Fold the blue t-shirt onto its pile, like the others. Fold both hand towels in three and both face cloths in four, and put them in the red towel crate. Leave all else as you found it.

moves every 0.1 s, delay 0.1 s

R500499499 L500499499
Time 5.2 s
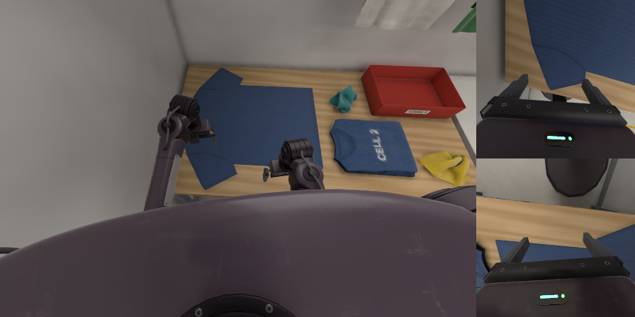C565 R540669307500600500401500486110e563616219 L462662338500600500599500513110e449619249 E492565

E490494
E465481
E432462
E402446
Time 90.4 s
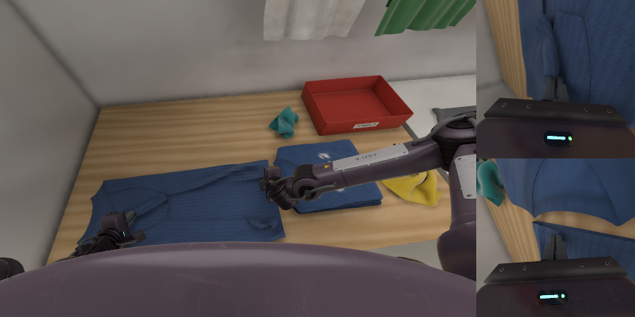C558 R528664331492577563510564424002e600563295 L410663295491571570509570430004e369555239 E500558

hold
R502497498501500500500e503500498 L500499499
R502494496e507501495
R503491494501500501500e510501492 L500498498
R505489492502500501500e510497493 L501497497
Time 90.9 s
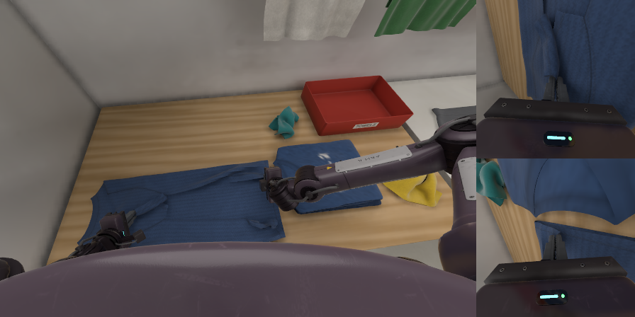C558 R528663330492577564510564424002e602564294 L409664295491571570509570430004e369555239 E500558

R505489491e509496494 L501497497
R505491490502500500500e507497495 L500498497
R504495490502500500500e504498497 L500499497
R503498489502500500500e500497501 L500499497
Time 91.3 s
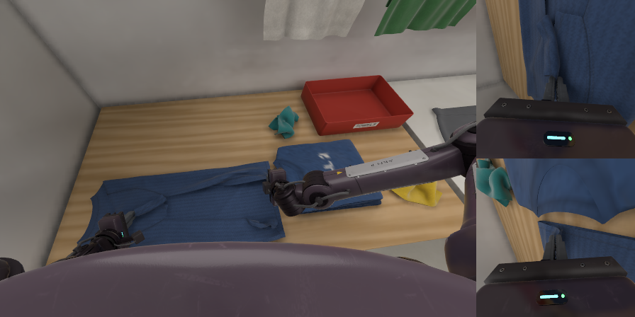C558 R530658326491575566510566426002e606562291 L409663294491571570509570430004e369554238 E500558

R503501488503500500500e496498504 L500499497
R503502488e494500505 L500500497
R503504488502500500500e492499507 L501500497
R503506488502500501500e490505507 L501500497
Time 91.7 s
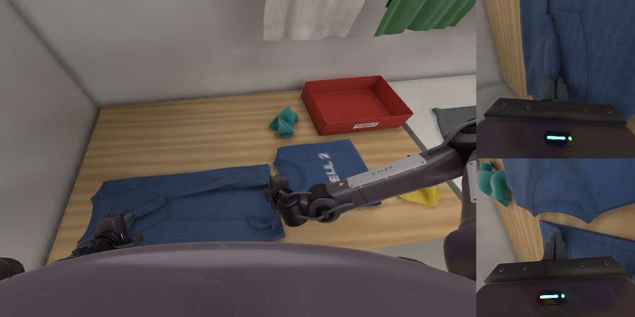C558 R531659322491573568510568428002e604561292 L409663293491571570509570430004e369554238 E500558

R503509488502500501500e495516500 L501500496
R503510488502500500500e500524493 L501501497
R503508491e500521493 L502501498
R503505495502500500500e498512497 L501500498
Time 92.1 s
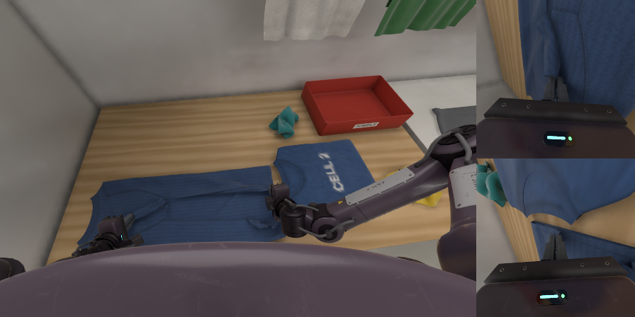C558 R531663316491572569509570429002e603568292 L409663292491571570509570430004e369555239 E500558

R501503497e499506499
hold
hold
hold
hold
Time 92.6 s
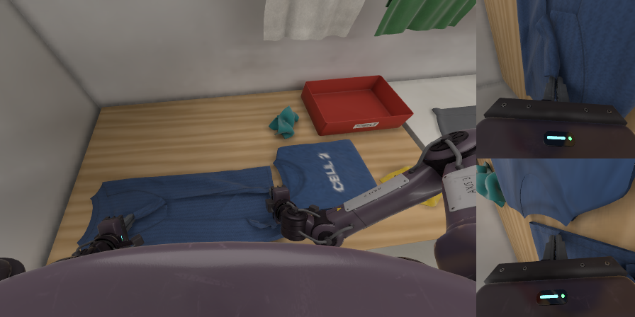C558 R532664316491571570510571430002e602571292 L409664292491571570509570430004e369555239 E500558

R501499499500500500514 L501499499501500501512
hold
L501499499500500500500
hold
hold
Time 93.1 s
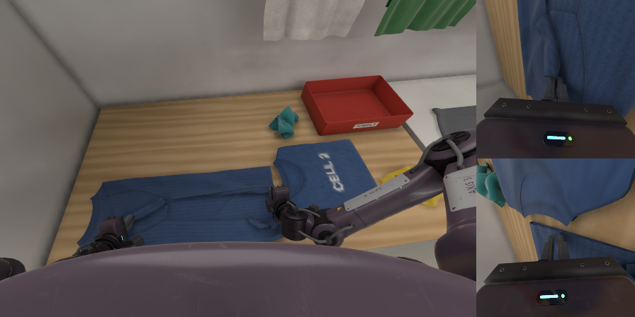C558 R532664316491571570510571430015e602571291 L409664292491571570509571430004e369555239 E500558

hold
hold
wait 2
R501499496500500501514 L501499497500500500514
R501498494e502503497 L501498495
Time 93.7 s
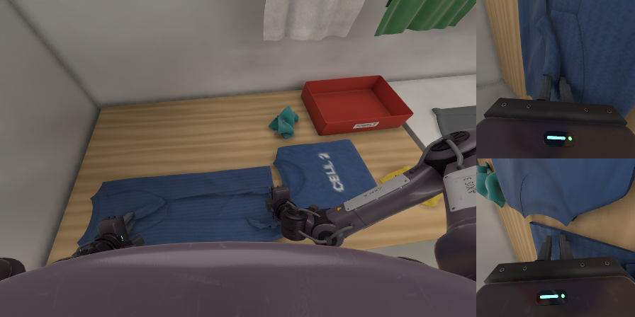C558 R532664316491571570510571430016e602571291 L409663292491571570509571430016e369555239 E500558

R501495492499500500500e507503493 L502496494499500500500
R502493490498500499500e511501490 L502494493498500500500
R501490493496500500500e517498485 L501491495496499500500
R500489496495500500500e524498477 L501489497495500499500
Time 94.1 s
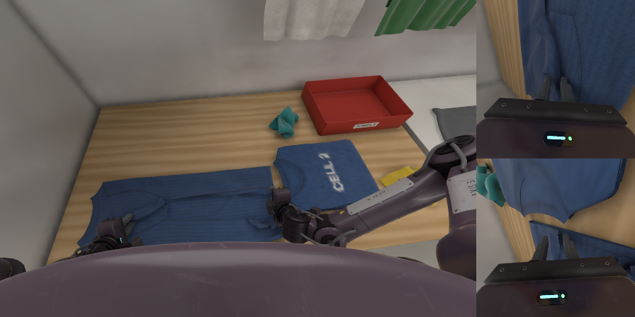C558 R532662313491572569510569428030e605572289 L409662290491572569509569429027e369553237 E500558

R500488498494500499500e527501469 L501488499494500499500e501477483
R499488498493500499500e526505465 L501488499493500499500
R501488499493500500500 L501488499492500499500
R499490499493499500500 L501488501493500499500
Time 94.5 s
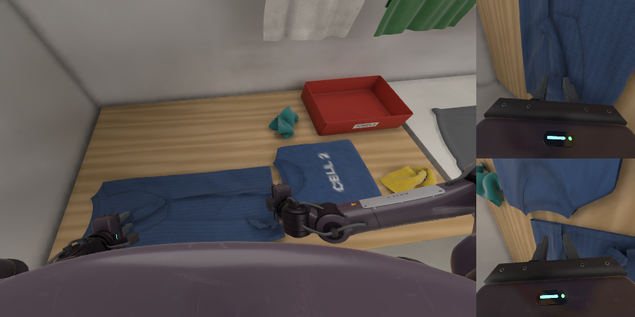C558 R531657313492578562510562422030e615572277 L409658290492578562510562422030e369544230 E500558

R499490499493499499500 L501489500493500499500
R502490500493499498500 L500490500493500499500e504485491
R502490501493499498500e489528492 L501490501493500498500e503487494
R502489501493500499500e484529496 L501490500493500499500e503490493
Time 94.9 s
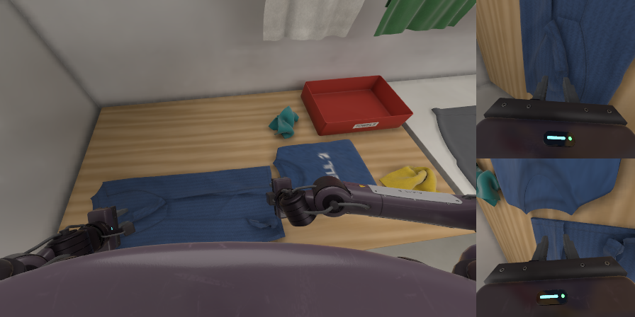C558 R531653313492584553511554416030e617580268 L409652290493584553511554416030e371536223 E500558

R501489500493500500500e484510515 L501489500493501499500
R502490500493500499500e485488535 L500489500493501499500
R503493501495501497500e490486532 L499492500495500500500
hold
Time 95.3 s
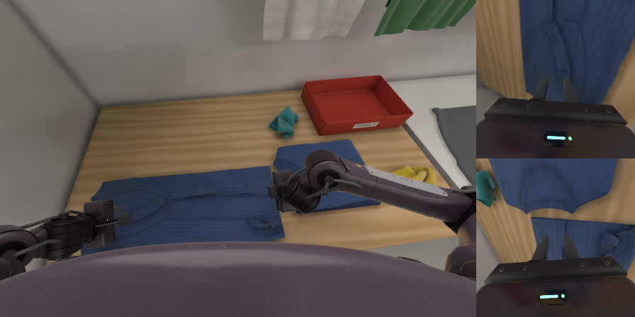C558 R531648313493590544512544411030e612584273 L409648291495590544511544411030e372533220 E500558

hold
R501499499
hold
hold
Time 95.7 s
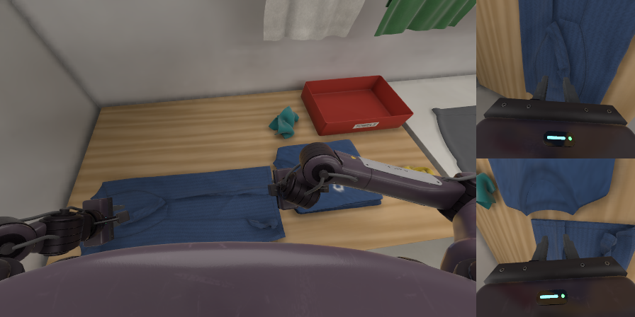C558 R532648313495591542512542410030e610582276 L409647291494591542511542410030e373533219 E500558

hold
hold
hold
R500499500
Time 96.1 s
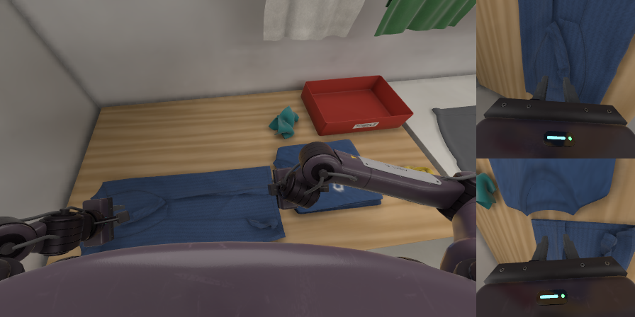C558 R532648313495591542512542410030e610582277 L409647291494591542511542410030e373533219 E500558

hold
hold
hold
R494501497498500499540e491496516 L499501499498500500540
R489503496497500497540e480487533 L497502500497500500540
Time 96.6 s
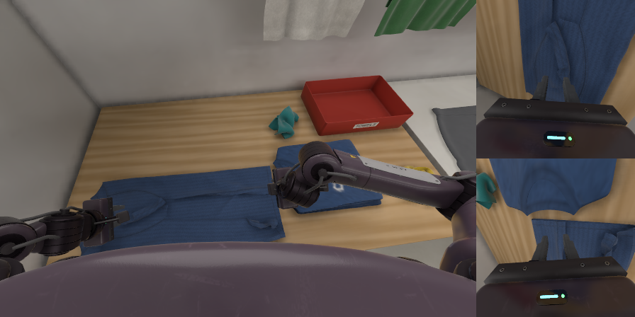C558 R532647313495591542512542410030e610582277 L409647291494591542511542410030e373533219 E500558

R486504497496500495540e469471547 L495504502496500499540
R485504497495500494540e461463549 L493505502495500499540
R486504496495501493540e456465543 L493505501494500499540
R482506494494501492540e446468538 L493506502493500499540
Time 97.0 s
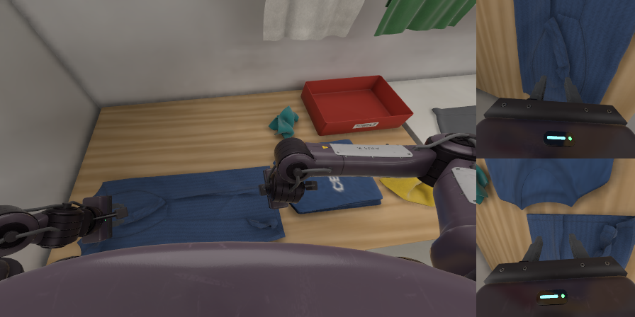C558 R526649312500593537514536408061e597572295 L407649291495593536512537408043e372535221 E500558

R476507493492502490535e432471533 L491508502491501499540
R473507493491502488500e429475525 L489509503490501499540
R472508493491502488500e431482514 L488509504490500499500
R471508492491503489500e434489505 L490509504490500499500
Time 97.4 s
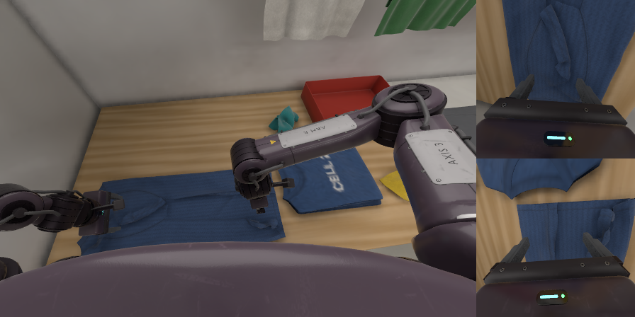C558 R516653310516595526516523404110e570559309 L403653293497597524511524404092e370540227 E500558

R472508492492503489500e436494498 L491509503490500499500
R473508493492503489500e438495492 L491508503490501499500
R473508493492504490500e441497487 L490508503491501499500
R478506494494503493500e456501487 L492507502493500500500
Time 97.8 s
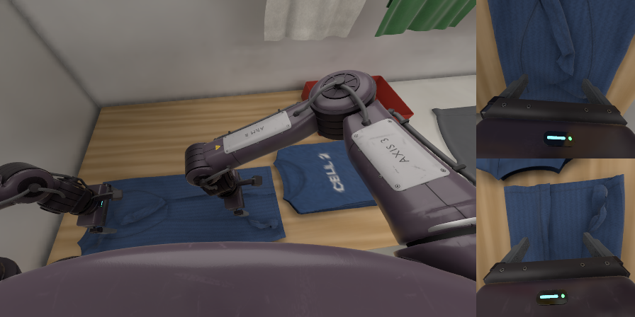C558 R503657307534593512514508401110e542556309 L398658295499600509511509401110e369546235 E500558

R487503496497502496500e471500490 L495504501495500500500
R495501497498501498500 L499501501497500500500
L501499499
hold
